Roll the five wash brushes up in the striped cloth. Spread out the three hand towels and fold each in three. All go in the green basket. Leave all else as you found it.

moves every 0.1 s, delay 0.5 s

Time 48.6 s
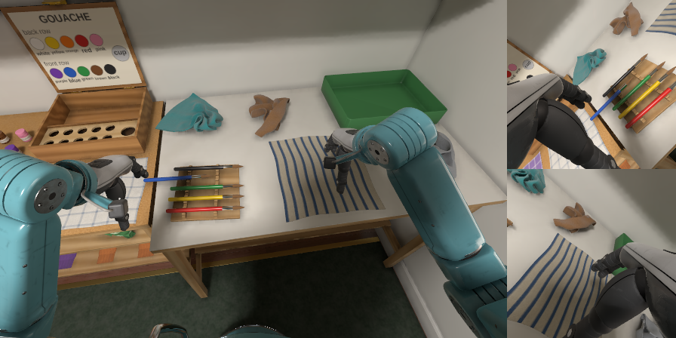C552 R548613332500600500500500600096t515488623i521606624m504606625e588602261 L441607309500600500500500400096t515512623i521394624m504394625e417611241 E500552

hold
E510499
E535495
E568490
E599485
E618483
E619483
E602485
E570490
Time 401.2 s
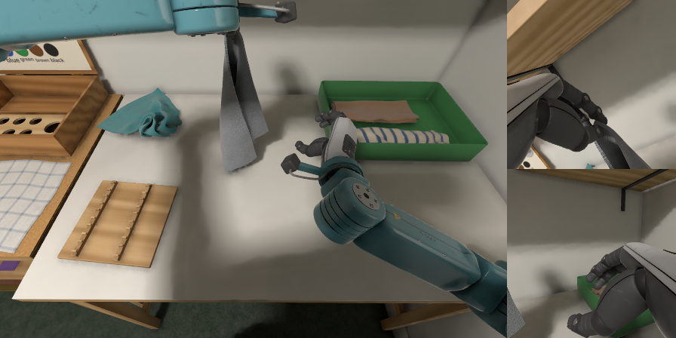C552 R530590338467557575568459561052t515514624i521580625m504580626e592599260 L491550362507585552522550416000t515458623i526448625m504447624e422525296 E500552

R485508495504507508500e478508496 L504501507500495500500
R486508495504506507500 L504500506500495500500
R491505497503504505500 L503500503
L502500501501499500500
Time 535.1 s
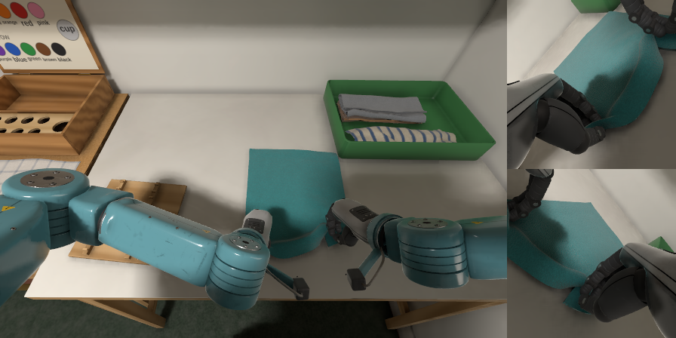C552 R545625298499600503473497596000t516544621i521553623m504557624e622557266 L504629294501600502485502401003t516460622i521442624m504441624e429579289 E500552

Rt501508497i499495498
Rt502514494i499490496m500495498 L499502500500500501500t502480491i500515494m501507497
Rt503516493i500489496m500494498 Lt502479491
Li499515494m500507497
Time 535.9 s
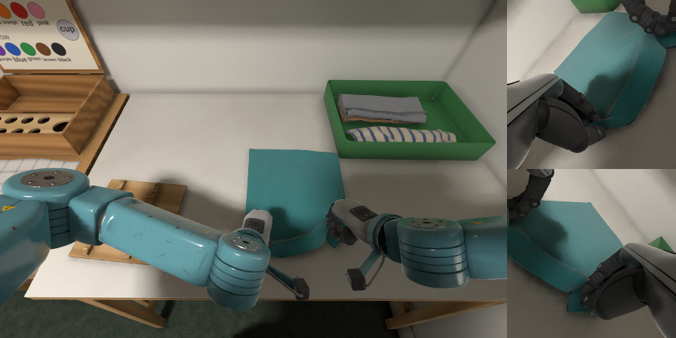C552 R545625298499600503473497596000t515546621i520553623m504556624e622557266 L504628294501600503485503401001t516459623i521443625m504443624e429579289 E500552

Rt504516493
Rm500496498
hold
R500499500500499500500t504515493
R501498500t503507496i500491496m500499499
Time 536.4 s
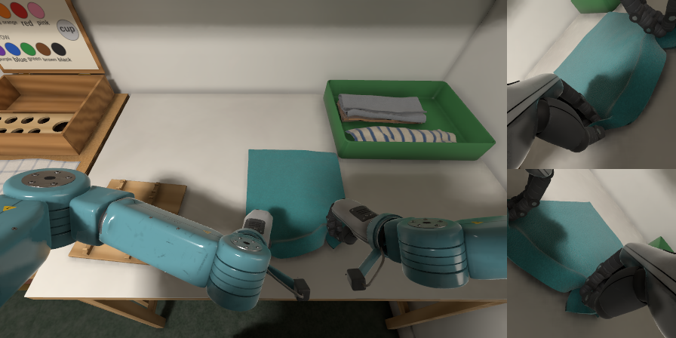C552 R545625298499600503473497596000t514548621i520554624m505551623e622557266 L504628294500600503485503401001t515459623i519443625m504443624e430579289 E500552

R501496499500498501500t502494501i501500499m500505501
R501496499500497501500t501485503i501507501m500509502
R502496499500497500500t501488503i501505501m500507502
Rt500487502i500509501m500509501
R501499499500498500500t500495501i500504500m500504500
R501500499501498500500t500492500i500507500m500507500
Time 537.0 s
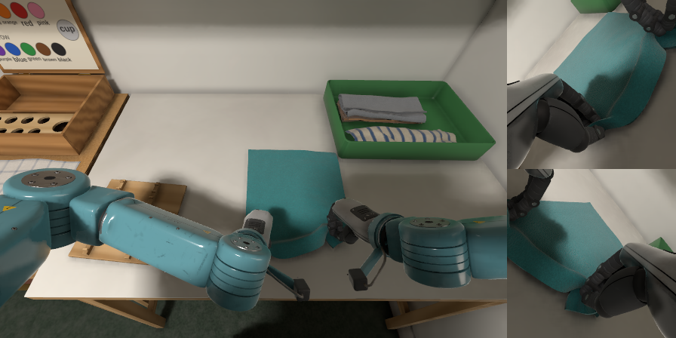C552 R545625298499600503472497596000t514547621i520554625m505552623e622556266 L504628294500600503485503401001t515459623i519443625m504443624e430579289 E500552

R501500499502500501500t500497500i500502500m500502500
R501501499502500501500t500493500i500507500m500507500
R501502499502500501500t500497500i500503500m500503500
R501503499502500501500t500493500i500507500m500507500
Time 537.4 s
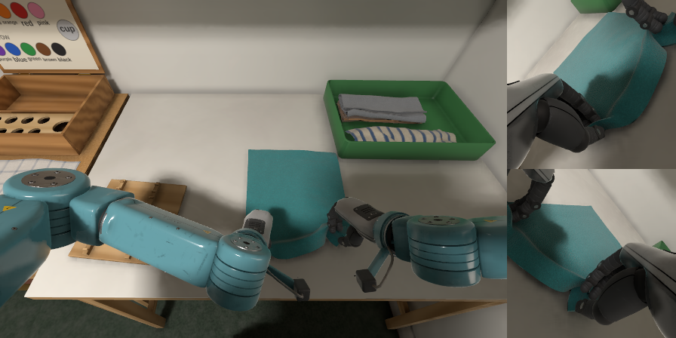C552 R545623298499600503469496595014t515532624i521562625m505562625e624555264 L504628294500600503485503401001t515459623i519443625m504443624e430579289 E500552

R501503499502500500500
R500504499502500500500
R500505499502500501500
R500506500
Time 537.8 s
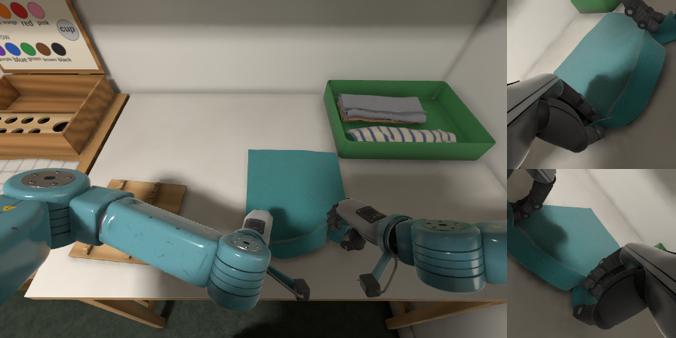C552 R546623297498600506468494594026t515526624i521568625m504568625e625555262 L504628294500600503485503401001t515459623i519443625m504443624e430579289 E500552

R500507500501500500500
R500509500501500500500
R500509499501500500500m499500500
R500506499
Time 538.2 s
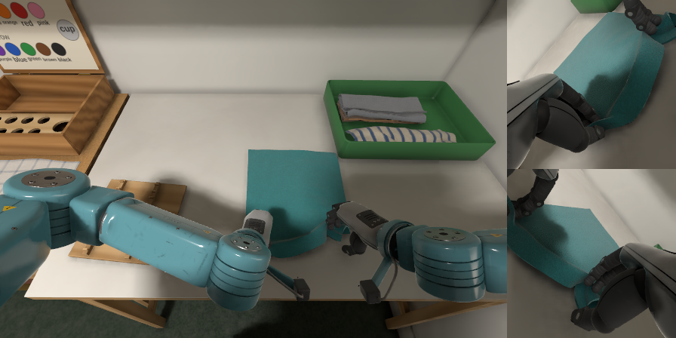C552 R546625297497600509468490594037t515521624i521573625m504573625e625556261 L504628294500600503485503401001t515459623i519443625m504443624e430579289 E500552

hold
R501502500
Rm500499501
hold
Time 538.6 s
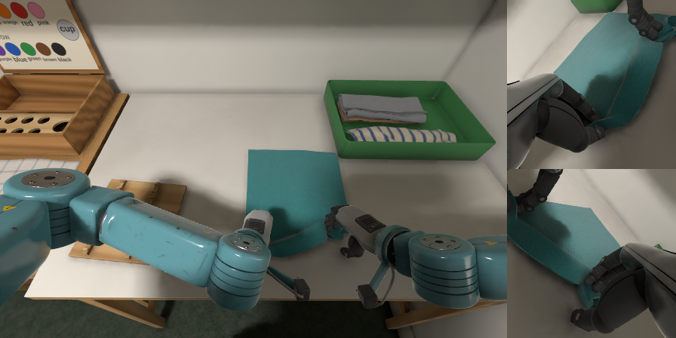C552 R546628297496599511468488594037t515521624i521573625m504573625e625558260 L504628294500600503485503401001t515459623i519443625m504443624e430579289 E500552

Rt500502500i500498500
Rt501504500
Rt500501500i500499500m500498500
Rt500503500i500498500m500499500
R501503500t501509498i500494499m500496499
Rt500502500i500496500m500496500
R501503500498500500500t500504499m500498500
Rt499497501i500500501m500500501
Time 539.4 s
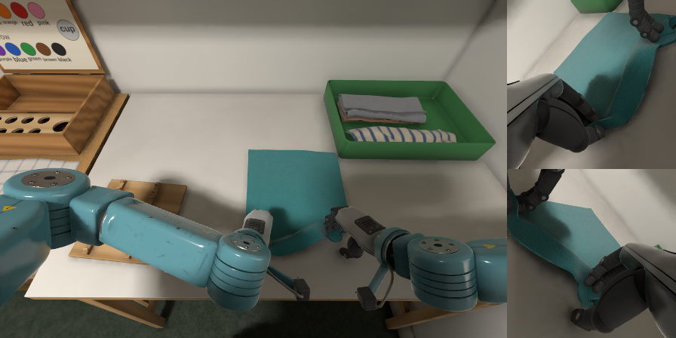C552 R546628297496599512468488594035t515522624i521572625m504573625e625559260 L504628294500600503485503401001t515459623i519443625m504443624e430579289 E500552

Rt500502501i500496500m500496501
R500503500498501499500t500501501
Rt500504500i500495499m500495500
Ri500497499m500499499
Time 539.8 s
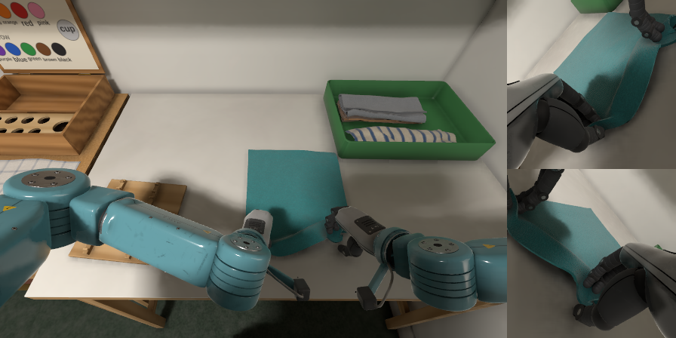C552 R546628297496599512468487594026t516528623i521569625m504571624e625559260 L504628294500600503485503401001t515459623i519443625m504443624e430579289 E500552

R501504498498500500500t500509498i500494499m500497499
Rt500502500i500496500m500501500
R501503499t500504499m500499501
R501503499498500499500t500497501i500499500m500500501
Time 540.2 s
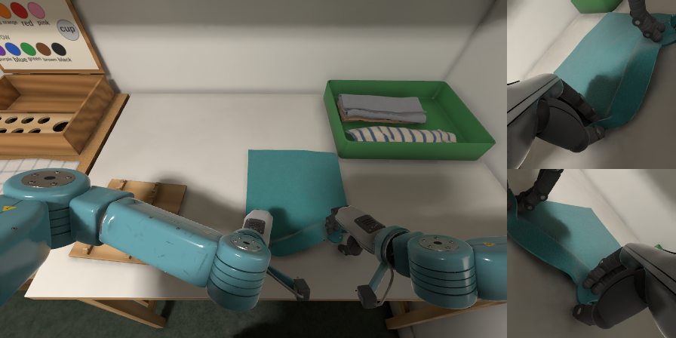C552 R546628297497599511468488594025t515528625i521567626m504569625e625559261 L504628294500600503485503401001t515459623i519443625m504443624e430579289 E500552

Rt500502501i500495500m500495501
Rt500500501i500497500m500493501
R501504499498500500500t500506499i500495499m500498500
Rt500502500i500497500m500501500
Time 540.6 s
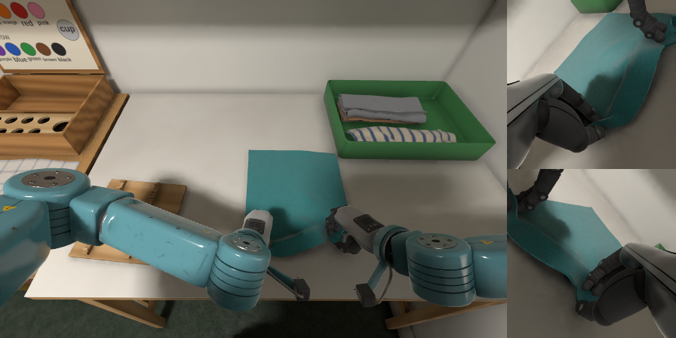C552 R546628297497599510468489594016t515534624i521563625m504567624e625559261 L504628294500600503485503401001t515459623i519443625m504443624e430579289 E500552

R501505499497501499500t500504499i500497499m500498500
Rt501512496i499491497m501495499
Rt502521491i499485494m501491498
Rt502521491i499485494
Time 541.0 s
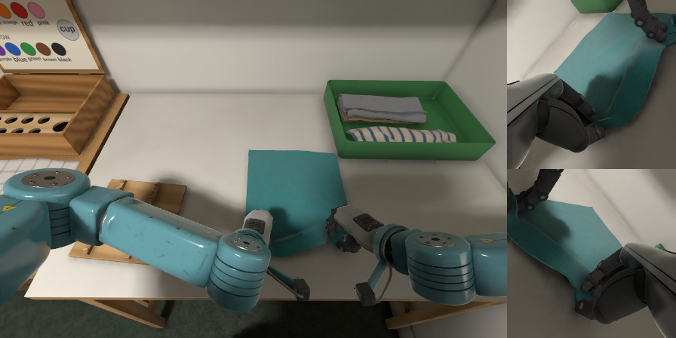C552 R546628298497599510468490594013t515534625i521561626m504565625e625559261 L504628294500600503485503401001t515459623i519443625m504443624e430579289 E500552

Rt502515493m500495499
hold
Rt501493504i500500502m499505503
Rt501494504
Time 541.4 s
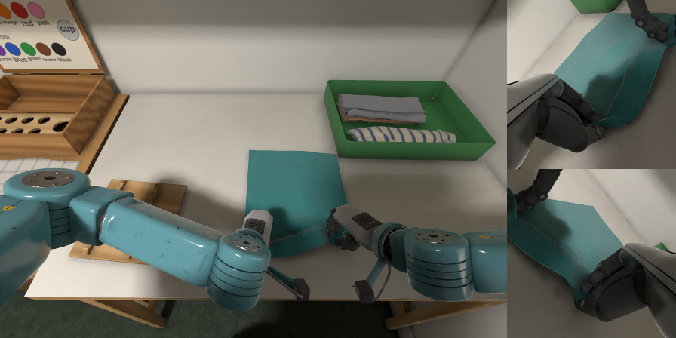C552 R546628298498600508468492594005t516540623i521557625m504563624e624559262 L504628294500600503485503401001t515459623i519443625m504444624e430579289 E500552

Rt501497503i500498501
Rt500502501i500495500m500504502
R501501500498499500500t500504500i500494499 L498498501500500500500
R501497501497498499500t500505500i500493499 L497494502
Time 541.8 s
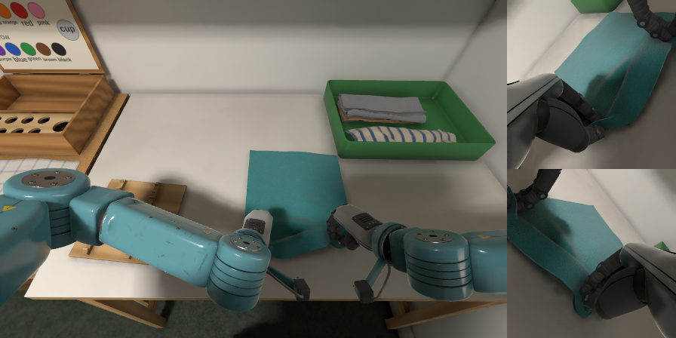C552 R546628298498600508468492594000t514548621i521554624m504557623e624559262 L504628294500600503485503401001t515459623i519443625m504444624e430579289 E500552

R500494503497498499500t502509497i499492497m500500501 L497492504
R499491504497497499500t503519492i498486494m500495499 L497490504501500500500
R499490504498497500500t504530487i497480491m500490497e501488503 L496489504501499499500
R500491504498498501500m500491497 L496491503
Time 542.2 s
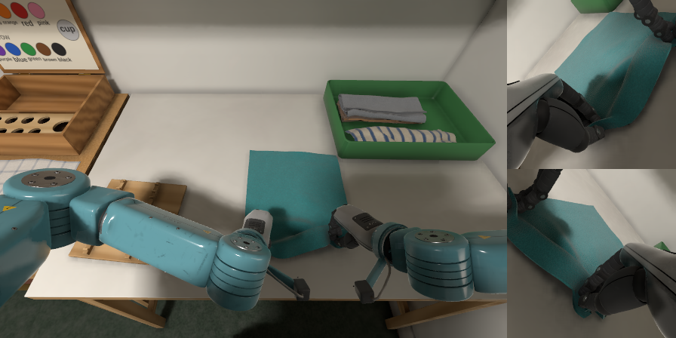C552 R546628297498600507468492594000t515542625i521553626m504559624e624558262 L504628294500600503485503401001t515459623i519443625m504444624e430579289 E500552

L498496502500499499500
Rt507525489m501492497
L500500500
hold
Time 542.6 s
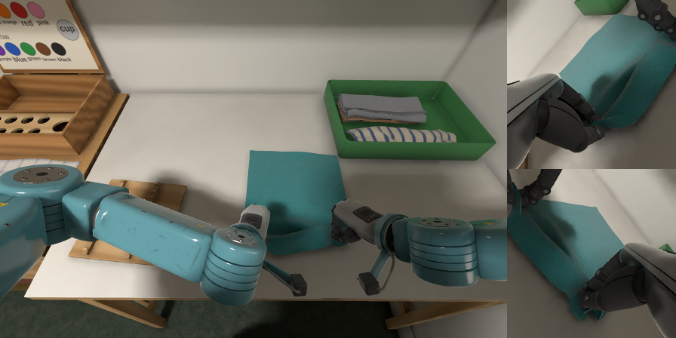C552 R546625298499600503464497593000t512545624i521549625m504557624e625556262 L503625295500600503485504401000t515459623i519443625m504444624e428577289 E500552

hold
hold
hold
hold
hold
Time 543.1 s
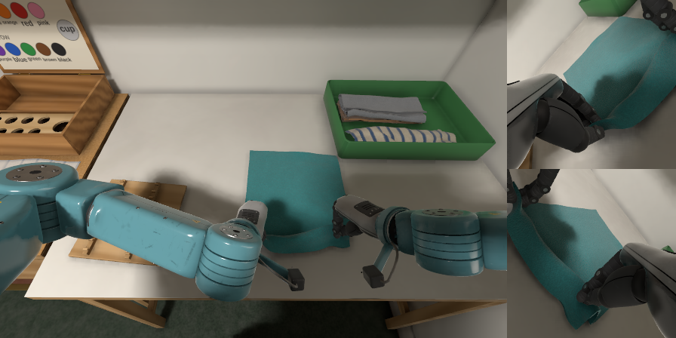C552 R546623299498600502463498593000t511549623i521544624m504556624e625553263 L502623296502600504487504401000t515459623i519443625m504444624e427576289 E500552

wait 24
Rt507524489 Lt503479491
R500499500t506516493i498492496m500493498 Lt502487495i501511496m501503499
R500499501500501500500t504495500i500504500m500498499 Lt501499499i502503499m500499500
R500499501t504493501i500506501m500495500 Lt500507501i502498500m500496501
R500498501500501499500t506491500i501507500m500501500 L500499500500500501500t499511501i501494500m500493500
R500497502500501499500t505492501i501510502m500499500 Li500496501m500496501
R500497503t505488502i501512503m500505500 L500499500t500509501i500493501m500494501
R501497503500501500500t505491502m500501500 L500499500t500503500i500497500m500497500
R501496503t502491501i500510501m500507500 L500498500t500505500i500494499m500494499
R501495504500501499500t500498500i500504500m500502500 L500496500500499500500t500501500i500499500m500499500
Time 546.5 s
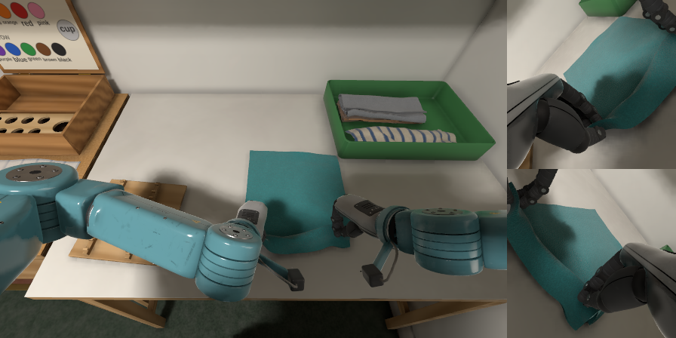C552 R546623299498600502464498593000t510546623i520545623m504556625e625553263 L502623296502600504487504401004t516461623i521442625m504442625e427576289 E500552

R501490507499504499500t500493500i500507500m500507500 L500489503t500506500i500494500m500494500
R502485512499506500500t500498500i500502500m500502500 L501481507500499500500t500503500i500497500m500497500
R503483518499507500500t500493500i500507500m500507500 L501477513t500508500i500492500m500492500
R504484523499507499500t500489500i500511500m500510500 L502479518500499501500m500494500
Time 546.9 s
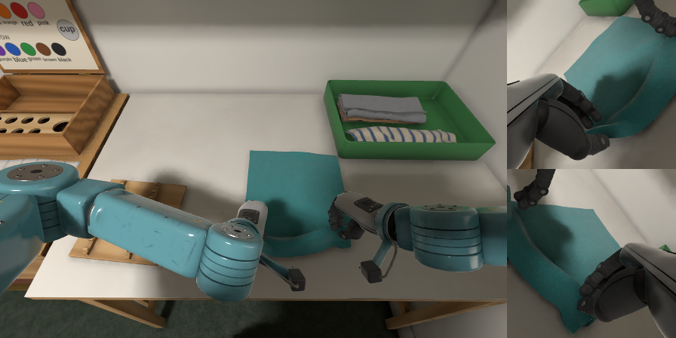C552 R546622300499600502465498594006t515536624i521556625m504558625e625552264 L502623296501600504487504401021t515472624i521435626m504435626e427576290 E500552

R503490527499507499500t500488500i500512500m500511500 L502487525i500495500
R503496531500507500500e492494512 L502495531499499500500e497489505
R504499535500507500500e491495513 L502500540498498500500e496488504
R505499539500507500500e490497513 L502501547e498489504
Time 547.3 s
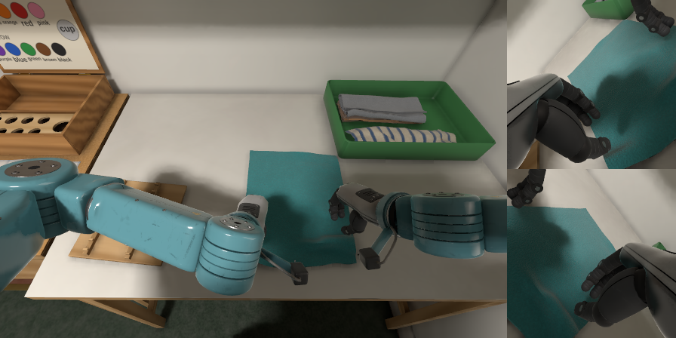C552 R547618303499600501470499595018t515530624i521563625m504564625e624550265 L502618297501600504488504401031t515476624i521430625m504430625e428575291 E500552

R504500541500507500500e488498514 L502501552e501491504
R504500540501507500500e487499515 L502502553500499499500e504492504
R504499538501507500500e487499514 L502501550499498499500
R504500534501507500500e487500513 L502502545
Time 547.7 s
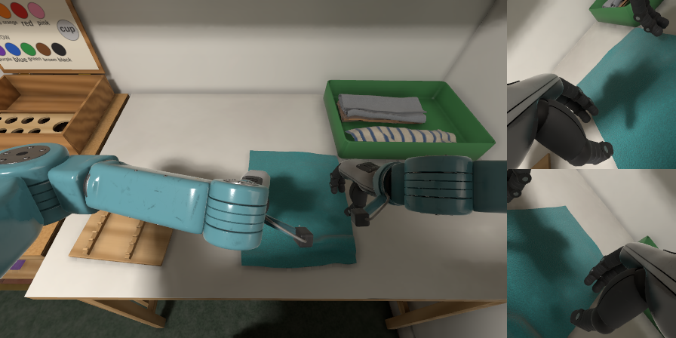C552 R548613314500600500481500598041t515519624i521575625m504575625e622547269 L503612308500600503489503401042t515482624i521424625m504424625e427570293 E500552

R503503530501506500500 L503504539
R503506526500504500500 L502508534500499500500
R502511523500504500500 L502512529
R502515522500504500500 L502515527
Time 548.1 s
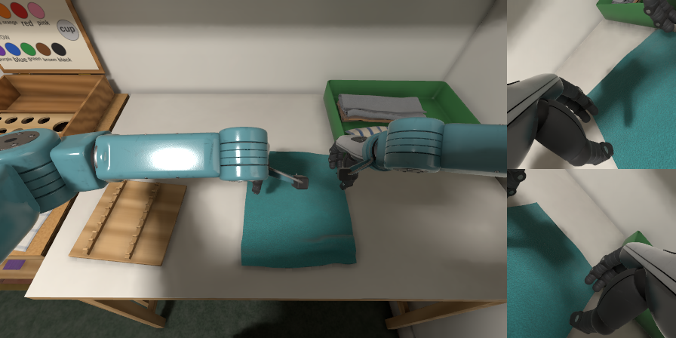C552 R550613329500600499490501599043t515518624i521576625m504576625e616546276 L503613326499600501491501400043t515482624i521424625m504424625e428565295 E500552

R502518520500504500500 L502518525
R502518517501503500500 L502519521501499500500
R501512509501502500500 L501513512
R500504503
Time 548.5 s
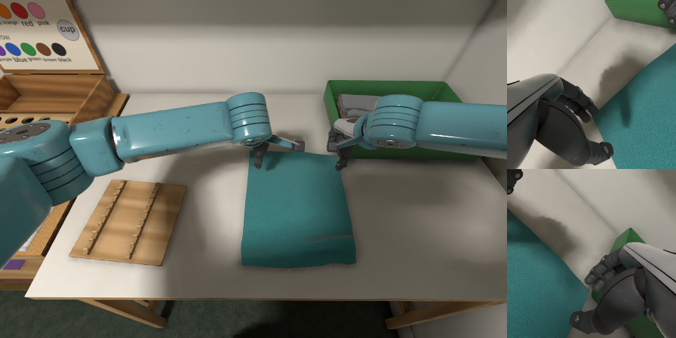C552 R552614345500600499499501600043t515518624i521576625m504576625e611547281 L504614346500600499493499400043t515482624i521424625m504424625e434564296 E500552

hold
hold
hold
hold
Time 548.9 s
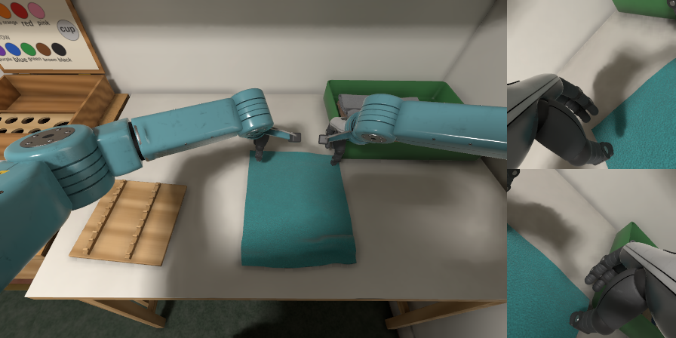C552 R552622353500600499505501600043t515518624i521576625m504576625e606551284 L505621357500600499494499400043t515482624i521424625m504424625e440566296 E500552

R501500500 L501500500
L502500500
hold
hold
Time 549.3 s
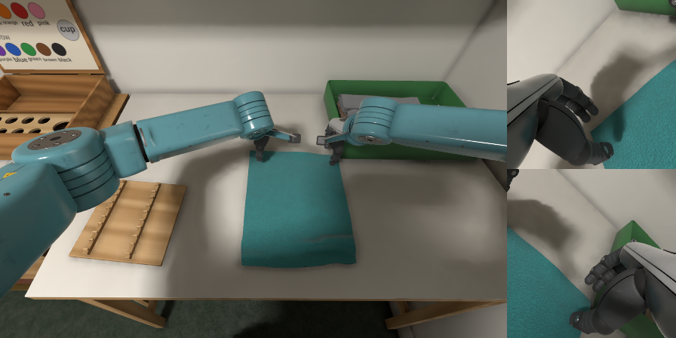C552 R552623354500600499506501600043t515518624i521576625m504576625e605552285 L505623358500600500494500400043t515482624i521424625m504424625e441566295 E500552

hold
R500506499 L499506500
R500511499500501500500 L499512499
R499514500e496504502 L500514499500499500500
R499512501 L500511500
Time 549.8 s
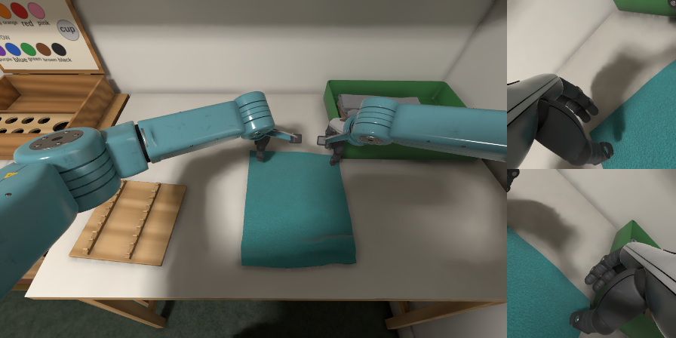C552 R552623354500600500506500600043t515518624i521576625m504576625e605552285 L506623358500600500494500400043t515482624i521424625m504424625e441566296 E500552

R500509500500501500500 L500509500
R500506500 L500507500500499500500
R499503500
hold
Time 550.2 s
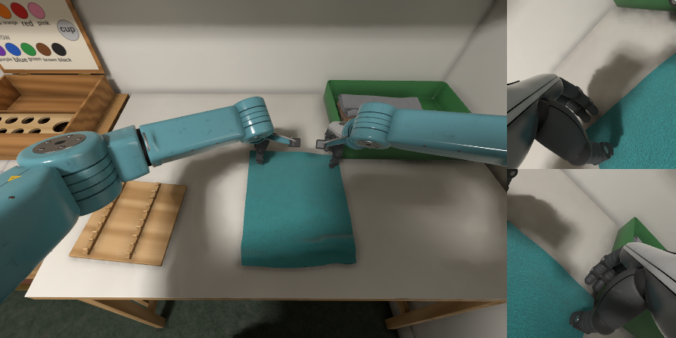C552 R552626354500600499507501600043t515518624i521576625m504576625e605553285 L505626357500600499494499400043t515482624i521424625m504424625e442567295 E500552

Rt501500500 Li500501500
Rt501502500i500498500m500498500 Lt501498500i500502500m500502500
Rt501506500 Lt501494500i500504500
Rt502511498i500494499m501497499 Lt501487499i499508499m500504500
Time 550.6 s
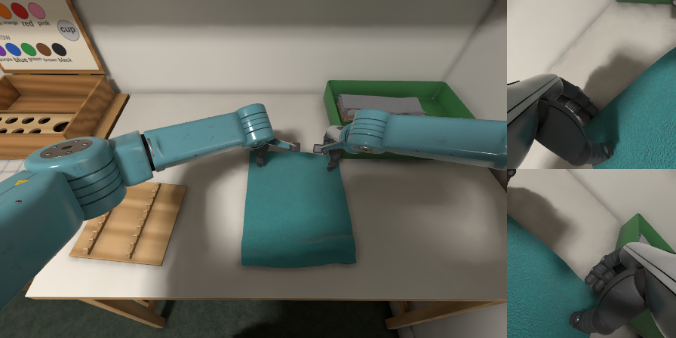C551 R552629354500600500507500600043t514518624i521576625m504576625e604555286 L506629358500600500496500400043t515482624i521424625m504424625e443569295 E500552

Rt502516497i500492499m501496499 Lt502482497i499511498m500505499
Rt502515497i500491499m500495499 Lt501484497m500506499
Lt501492498
Ri500496500m500496500 Lt500499500i500501500
Rt500501501i500499500 Lt500503501i500499501m500501501
Rt499499501
